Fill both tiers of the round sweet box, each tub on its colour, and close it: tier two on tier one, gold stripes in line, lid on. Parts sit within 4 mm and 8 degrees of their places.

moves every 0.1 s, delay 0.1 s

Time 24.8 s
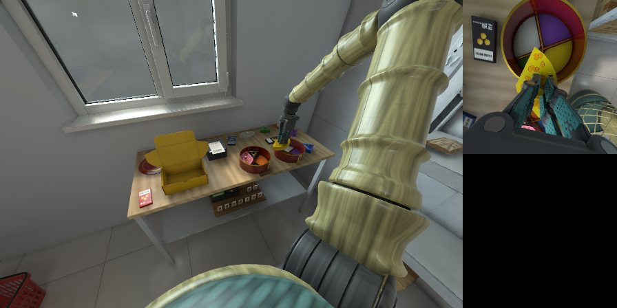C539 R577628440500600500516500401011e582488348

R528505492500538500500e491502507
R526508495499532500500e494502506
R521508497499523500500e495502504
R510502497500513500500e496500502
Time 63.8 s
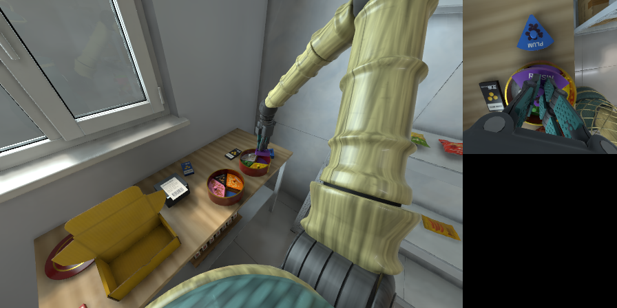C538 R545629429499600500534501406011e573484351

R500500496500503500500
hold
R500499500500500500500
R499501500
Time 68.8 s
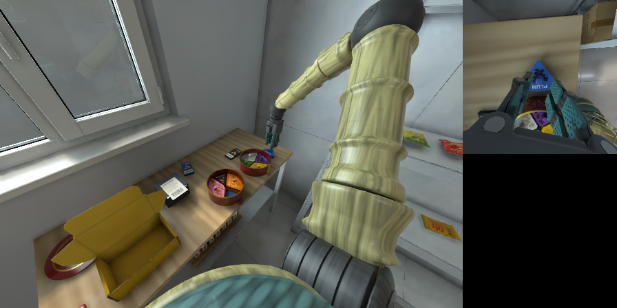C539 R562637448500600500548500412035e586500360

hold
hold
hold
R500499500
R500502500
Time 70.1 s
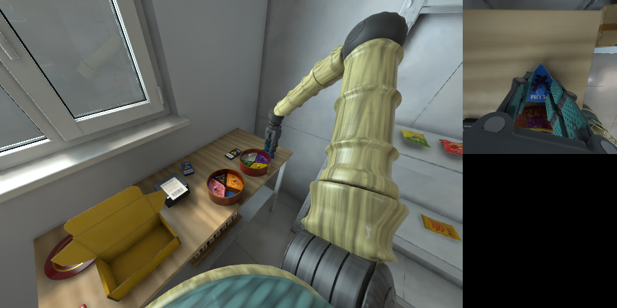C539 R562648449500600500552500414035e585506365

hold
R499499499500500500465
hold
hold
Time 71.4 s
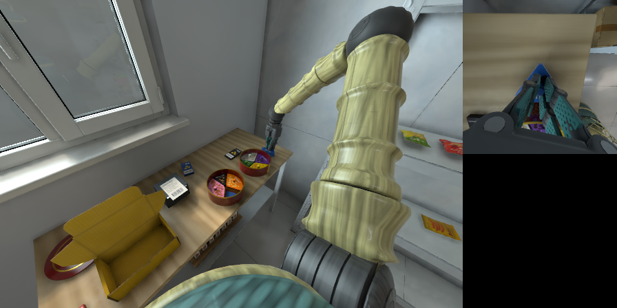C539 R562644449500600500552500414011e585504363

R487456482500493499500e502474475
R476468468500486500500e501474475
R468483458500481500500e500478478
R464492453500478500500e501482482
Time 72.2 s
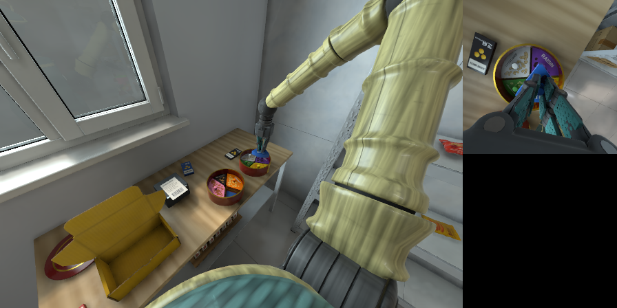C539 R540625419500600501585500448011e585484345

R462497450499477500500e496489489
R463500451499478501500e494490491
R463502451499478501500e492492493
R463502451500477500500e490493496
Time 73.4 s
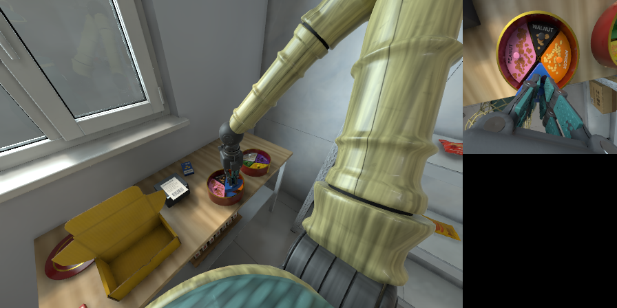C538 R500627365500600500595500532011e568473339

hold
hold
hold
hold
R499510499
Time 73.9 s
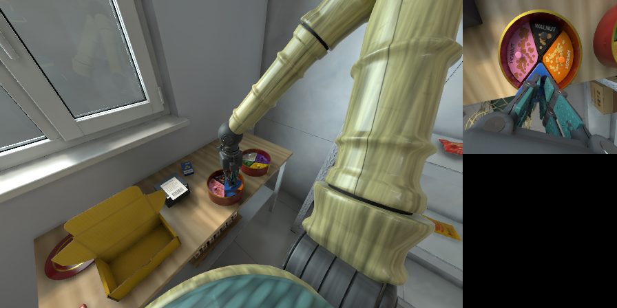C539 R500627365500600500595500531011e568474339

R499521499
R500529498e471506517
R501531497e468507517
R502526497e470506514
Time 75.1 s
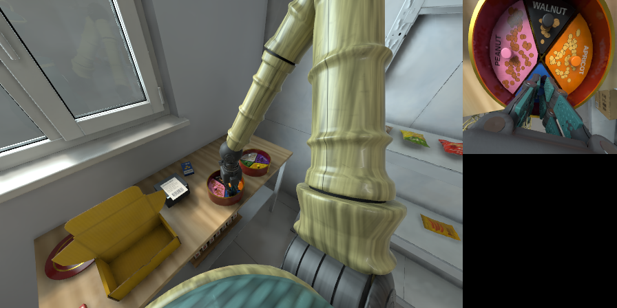C538 R500645364500600500595500531011e548478350

hold
hold
R500499499
R500491500
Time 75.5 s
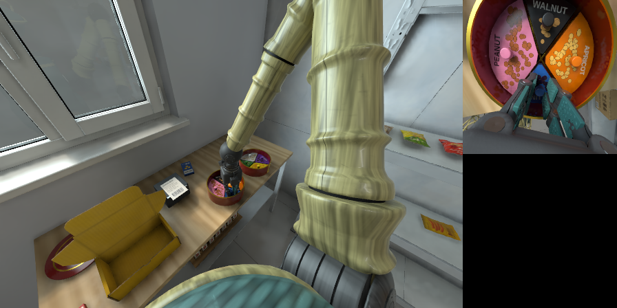C538 R500646364500600500595500531022e547478350

R499480500
R493468502
R484463506500501500503e534495487
R467473514500505500500
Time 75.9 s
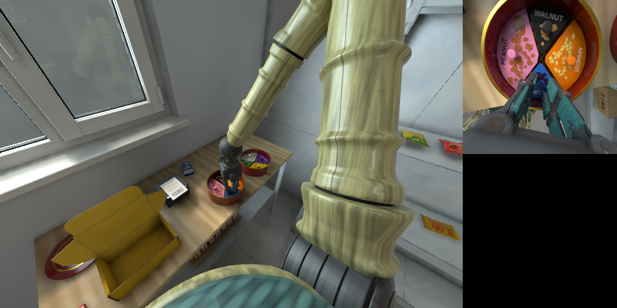C538 R499638364500600500595500531022e555475345

R453489520499510500503
R447500521499517499500e454505513
R452503519500522500500e452504509
R466502513501520501500e462502505
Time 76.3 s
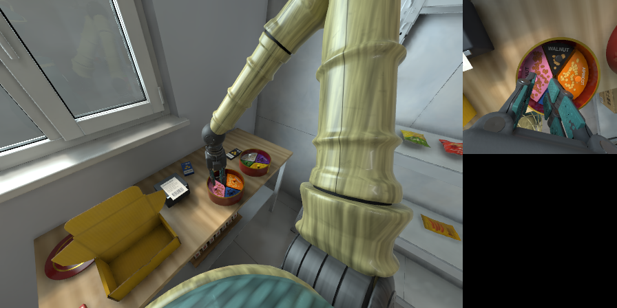C539 R482631371501600500599499517025e548476347

R478501509500514501500e476501502
R489501505500507501500e488501501
Re498501500
hold
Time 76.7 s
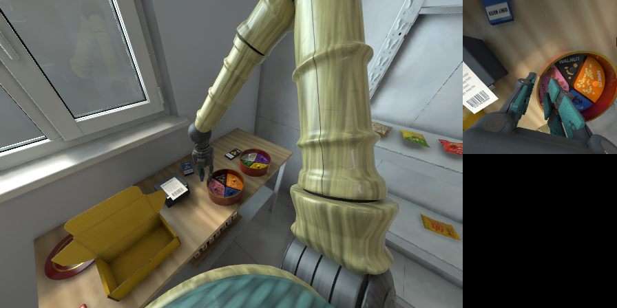C539 R471632376500600500600500495025e536477349

hold
R500507500
R500516500
R499521500
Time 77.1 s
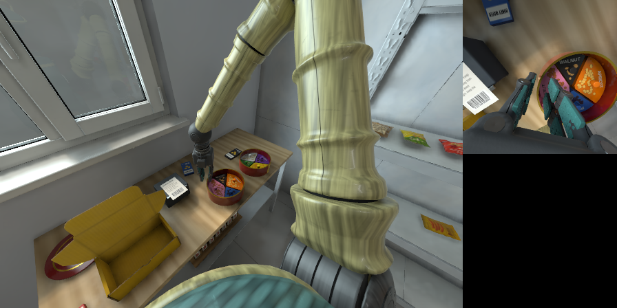C538 R471633376500600500600500495025e535477349

R499522499e483510510
R500520499e485509509
R500516499e488507507
R500508500
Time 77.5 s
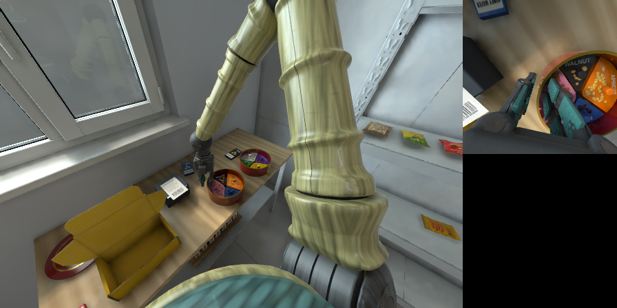C539 R471642376500600500600500495025e528481353

hold
hold
R500499499500500500475
R500500500
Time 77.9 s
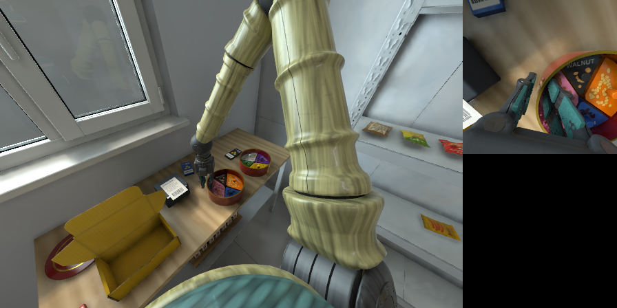C539 R471644376500600500600500495025e527482354

hold
hold
hold
hold
R500491500
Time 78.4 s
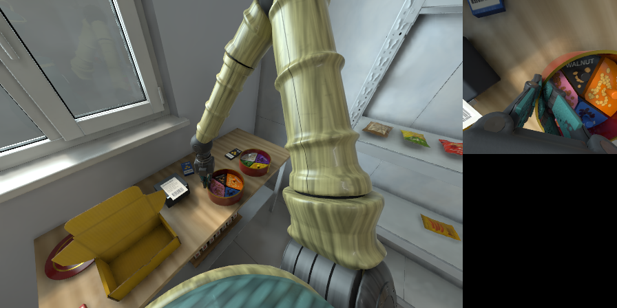C539 R471644376500600500600500495007e527482354

R500480500
R501465501
R506455504500502498500e535483482
R518457516500505498500e541488485
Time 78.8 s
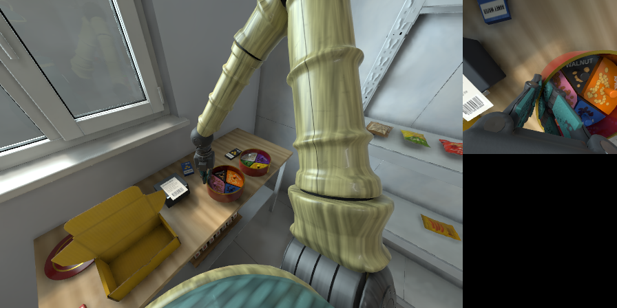C539 R472634376498600500600502495007e534479350

R530470528500508498500e539495492
R539484537500510498500e534502498
R542493540500512497500e528505502
R543496540500512497500e523507504
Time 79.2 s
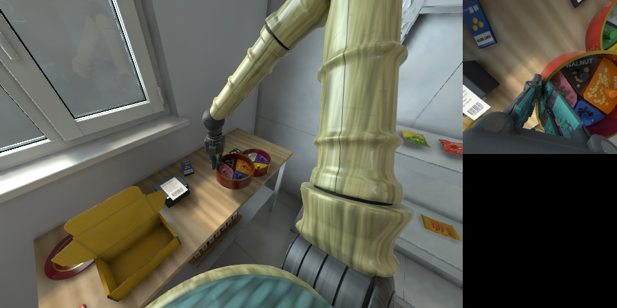C539 R485624389499600499598501482007e552476347

R543497540500512497500e520507504
R543498540500512497500e519508504
R544498541500512497500e517509505
R544497541500512497500e516509505
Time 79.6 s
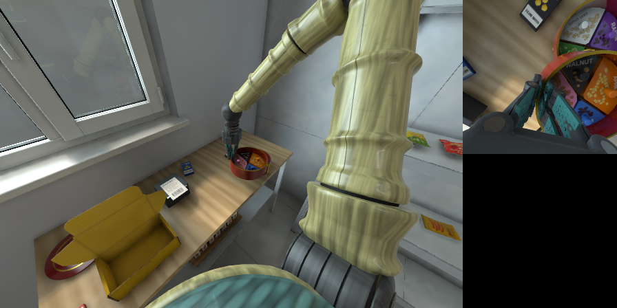C539 R503624406500600499594499465007e564480349

R543497540500512497500e514510506
R540498537500511497500e511510507
R536499533500510497500e509510508
R527499525500508498500e504508507
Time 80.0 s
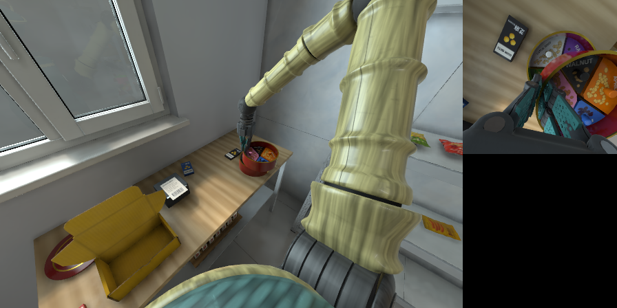C539 R519624421501600498588498452007e573485351

R517500516499505498500
R508498507
R502497502
hold
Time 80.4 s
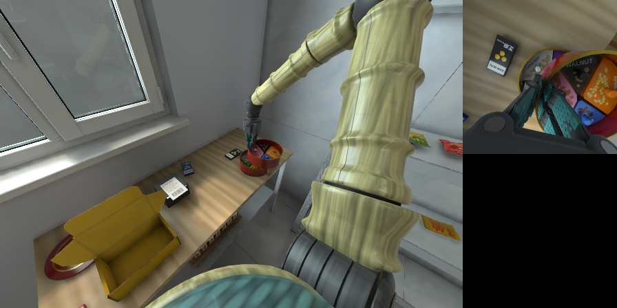C539 R528625429502600498583497445007e576488353

hold
R500497499499500498500
hold
R495498501499500497500
R488499504
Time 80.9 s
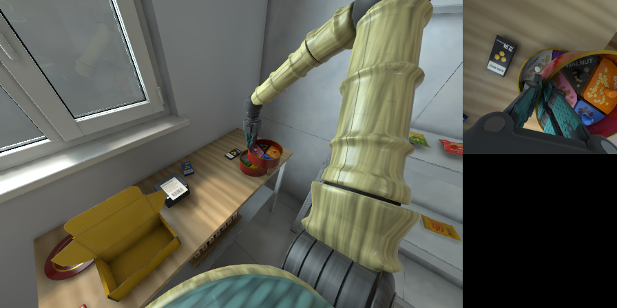C539 R528625429502600498583497445007e576488353

R481501508
R477502510e485508513
R479503509e487509512
R484505506e487507510
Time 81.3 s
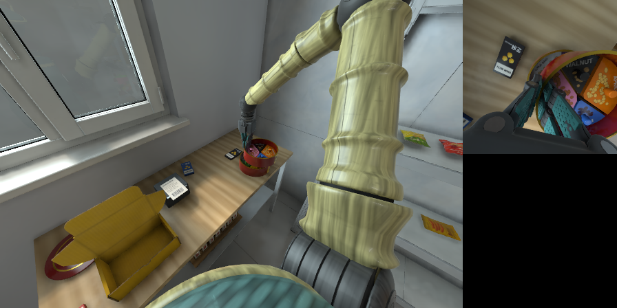C539 R521626432504600498583496445007e570489357

R490505503499500499500e489504508
R496505501e492503505
R499506499e494503504
R500506499e495503503
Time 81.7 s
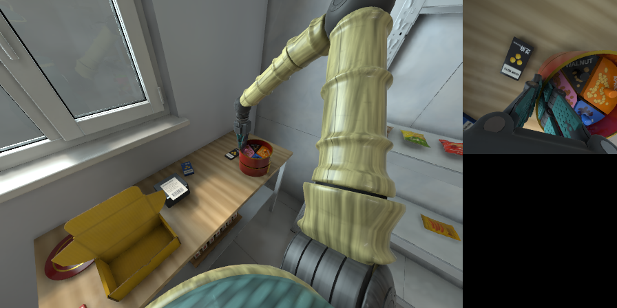C539 R516629434503600498583496445007e566492361

R500503499e496501502
Re496500502
hold
hold
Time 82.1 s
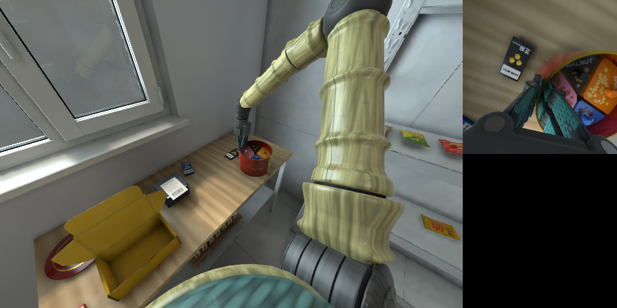C538 R516631434503600498583496445007e566493362

hold
R500504499500500500511
hold
hold
hold
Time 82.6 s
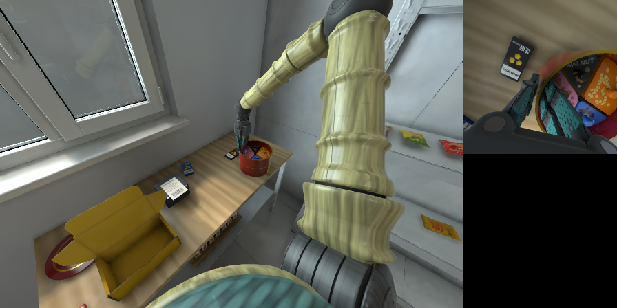C538 R516632434502600498583497445018e567493362

R500493499
R500483500
R499469500
R497454499500499499500
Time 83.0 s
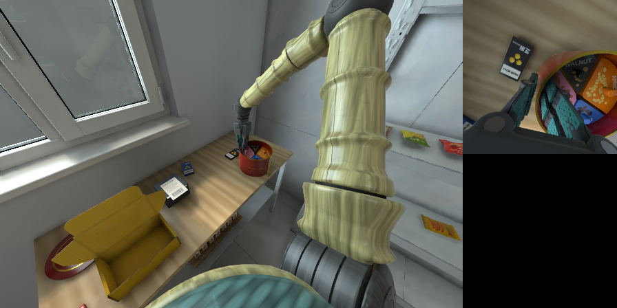C539 R516629434503600498583496445018e567492361

R488453490500493500504
R472464477500483500500e503485483
R459482467500475500506e498491490
R452495463500471500500e492495496
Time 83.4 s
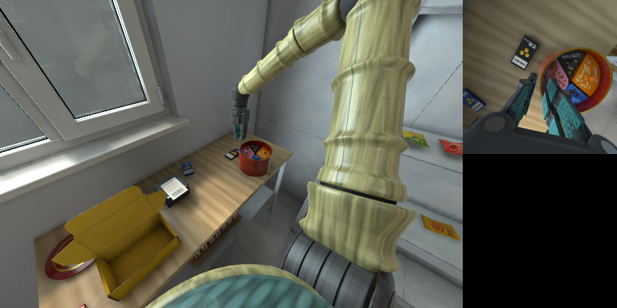C538 R511611430503600498589496455022e568484353

R450502460500469500500e488498501
R450504459499469500500e486499504
R451506459499469501504e484501506
R451507460499469501500e483502507
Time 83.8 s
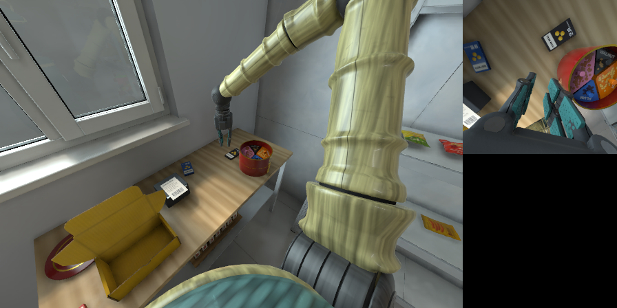C539 R492610416504600500600496493026e563482352

R450507460500469501500e480504508
R450506459500469501500e478504508
R450506459499469501504e475505509
R450506460499469501500e472506509
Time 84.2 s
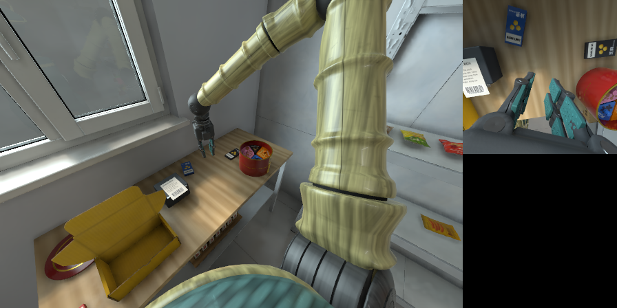C539 R469614396503600502590496543030e553483354

R450507459499469501500e470508510
R450506459499470501500e468509510
R450506460499470501504e466509509
R450506460499469501500e463510508
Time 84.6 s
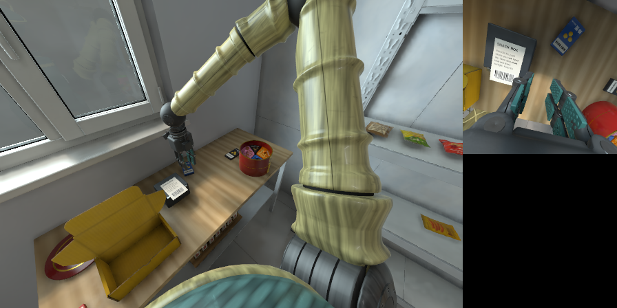C539 R448616379502600502562497578034e540485358

R450506460499469501500e462512507
R450506460499469501500e460513506
R450507460499469501504e459515506
R450507460499469501500e458516505
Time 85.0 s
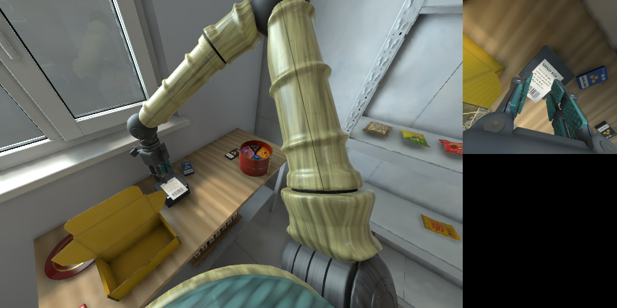C539 R427618362501600503521497598038e522489360

R450507459498469501503e456518503
R450506459498469501500e455519501
R450506460499469501500e454520498
R450507460500470500500e454522497
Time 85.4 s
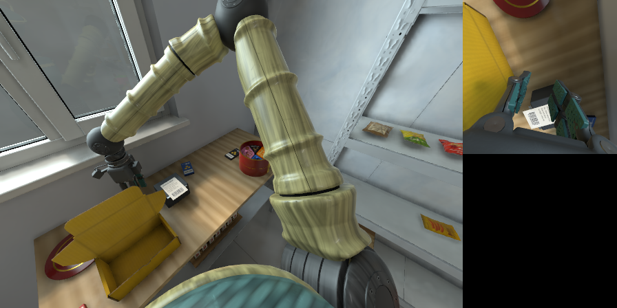C539 R405621344500600501475499597045e503496361

R450507460499470500504
R450506460499469501500
R450507460499469501500e454525491
R450509459499470501500e453529489
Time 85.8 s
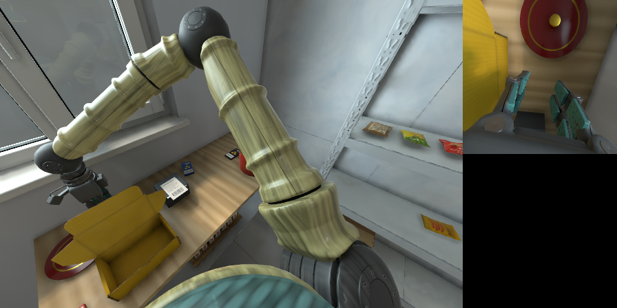C539 R384624327501600501435500576049e483505358

R454517463499472500503e455531488
R462527469500476501500e458532488
R473530478500483501500e468529492
R484527488500490501500
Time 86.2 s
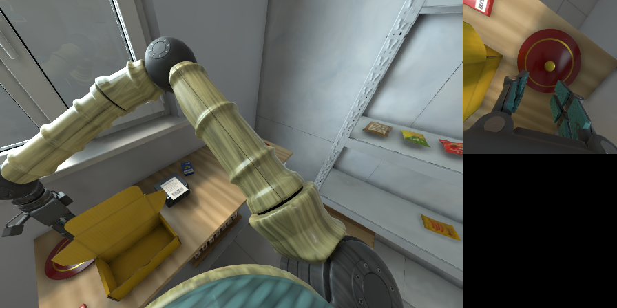C538 R367629313501600500411501546052e464518353

R492518495500496501500
R498508498
hold
hold
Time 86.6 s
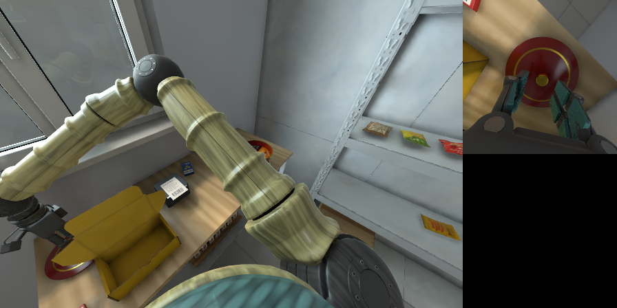C539 R361639308501600500406500534052e457524351

hold
hold
R498507499
R497514498
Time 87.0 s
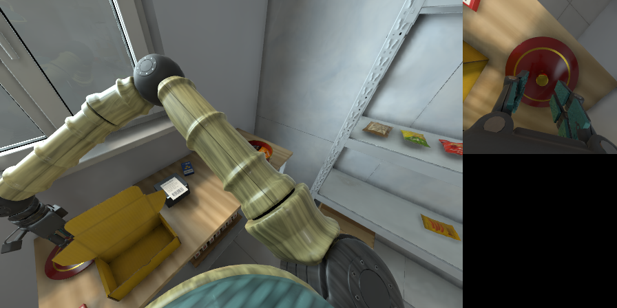C538 R361639308500600500406500535052e458524351

R496520497
R497522498
R499520499e493514501
R499515500
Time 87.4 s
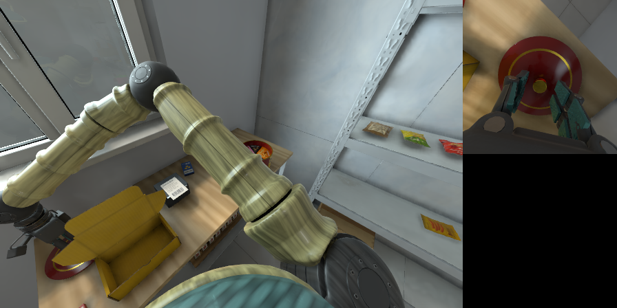C538 R360645307500600500406500535052e454528350

R500507500
hold
hold
R500500500500500500462
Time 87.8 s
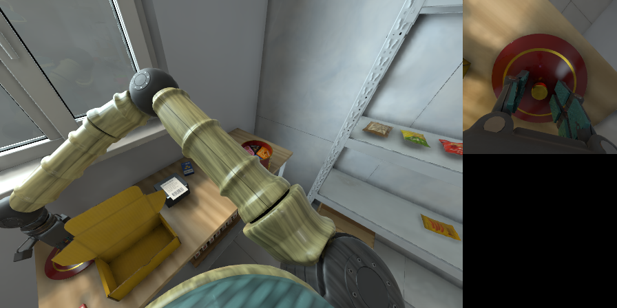C539 R359651307500600500406500535052e453531350

hold
hold
R500500500
hold
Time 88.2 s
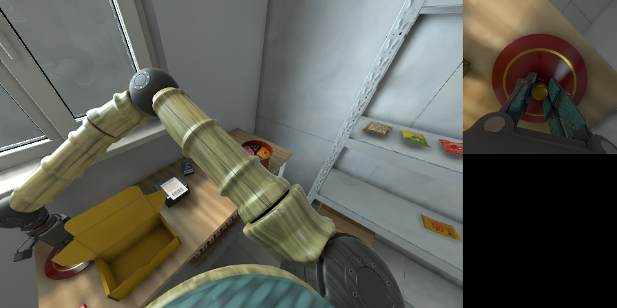C538 R359651307500600500406500535025e453531350

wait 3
R500490500
R501478501
R505462506
R511455514e525477510
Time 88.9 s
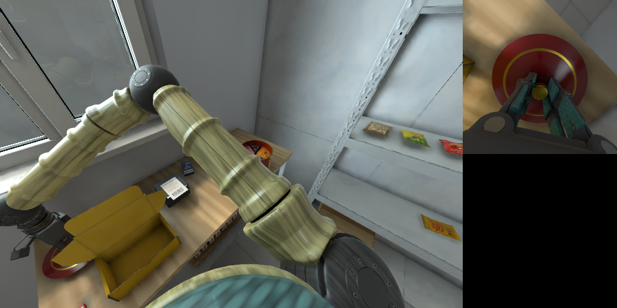C539 R360646307500600500406500535025e454528350

R522464529e535482521
R532480542e542487528
R538489549e545491530
R539492550e547493529
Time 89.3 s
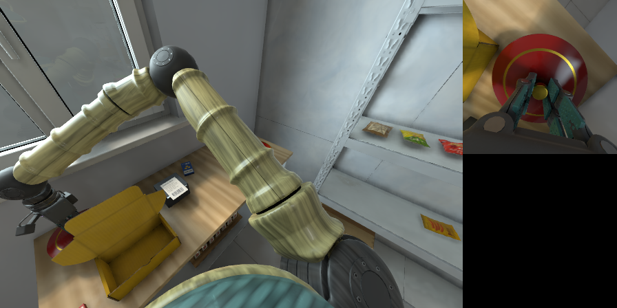C538 R368632319500600500406499535025e468520358

R539493550e546495526
R539493550e547497524
R538493550e547498522
R538493550e547499520
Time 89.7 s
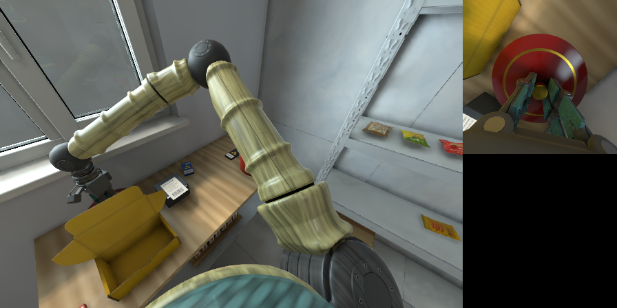C539 R385629340500600500406500535025e489518370

R539493550e548500518
R539493549e549502517
R538493550
R538492550
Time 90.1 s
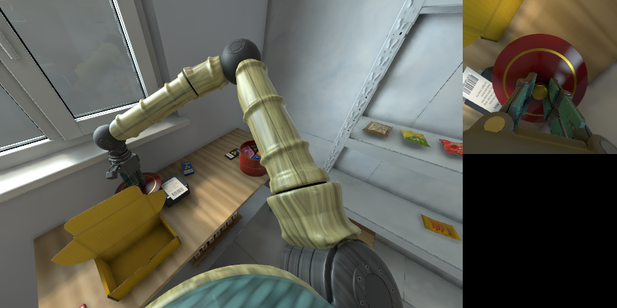C539 R402627362500600500406500535025e510518378

R539492549e546505511
R541493547e547507510
R545493542e549506507
R549492536e552503503
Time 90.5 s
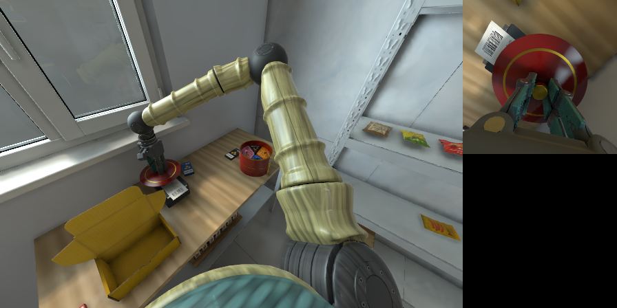C538 R417624380500600500406500535025e530520383

R554492529e556503500
R558492522e558504498
R560493519e560506495
R560492518e560508493
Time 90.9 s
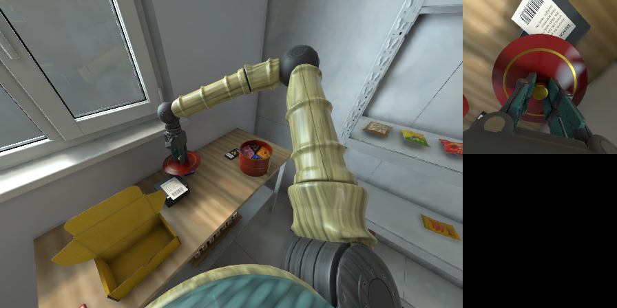C539 R442621396499600500406500535025e554522383

R560493517e560512491
R560492517e559513488
R560493517e558518486
R560493518e558521484
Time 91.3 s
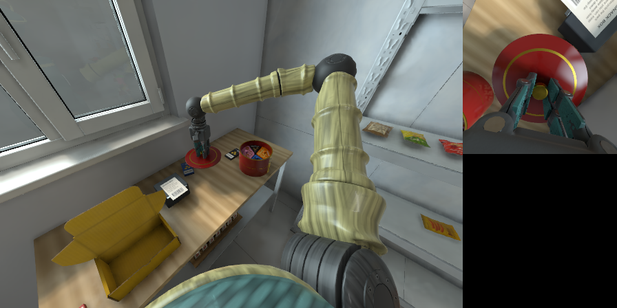C539 R468619404499600500406499535025e581527380

R560494517e556525483
R560495518e554528481
R561496518e551533480
R561497518
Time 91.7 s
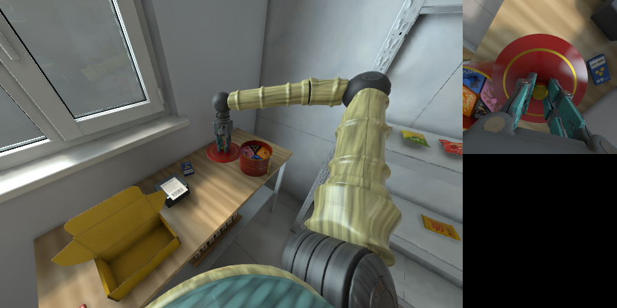C539 R494617412499600500406499534025e606539372

R558498517
R552498515
R539497511
R525497508
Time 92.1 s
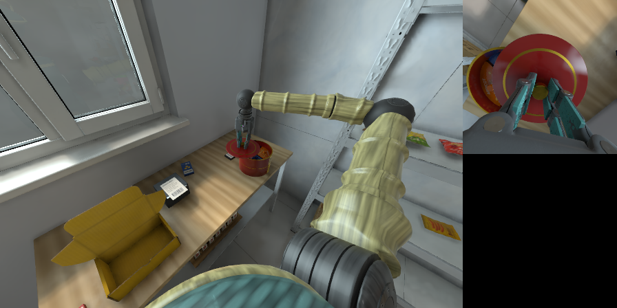C539 R519616419499600500406499534025e625555363

R512497504
hold
hold
hold
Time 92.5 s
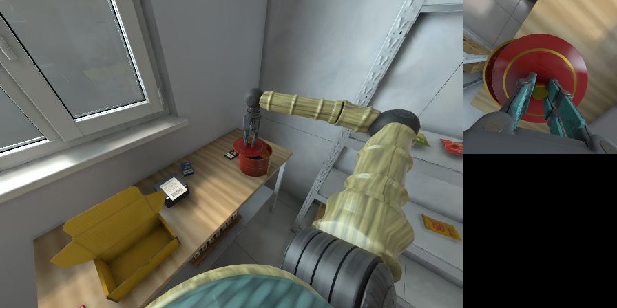C539 R525616421500600500406500535025e628561360

hold
hold
R499499499
hold
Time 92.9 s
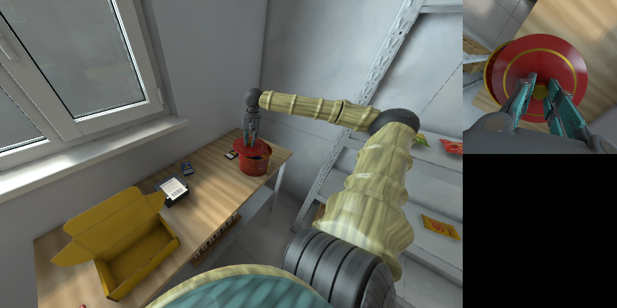C539 R525616421500600500406500534025e629560360

R500499500
R500499500
hold
hold
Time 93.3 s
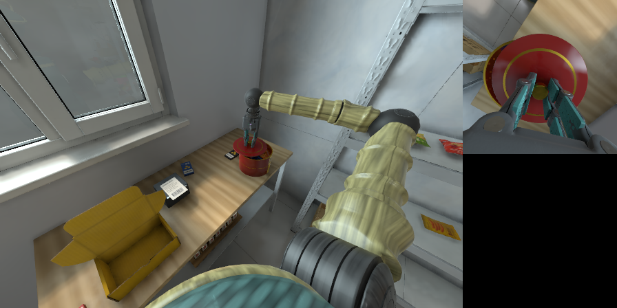C539 R525616421500600500406500535025e629560360

R508500499
R518502500
R522505501
R519508502
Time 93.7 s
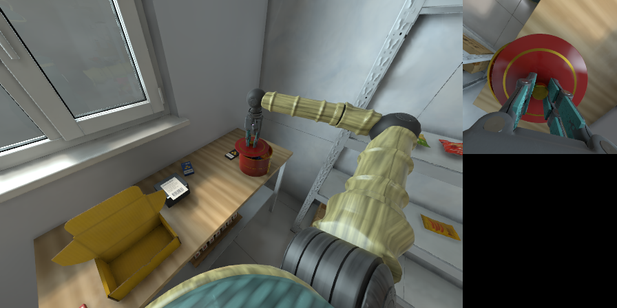C538 R529616421500600500406500535025e632565359

R510509501
R502507499
R498506498
R497506497
